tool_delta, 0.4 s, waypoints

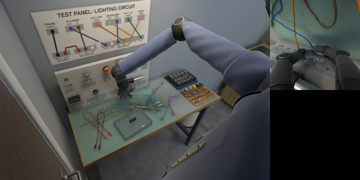R -41 860 898, 8 84 54, -85 34 -40, 0, tips 0 -12 159, 15 4 161, -15 11 161. Base. Camera 912, 2 68 74, 100 -3 0

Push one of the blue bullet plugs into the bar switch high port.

R498499500500500500500t500513492i500489493m500487493
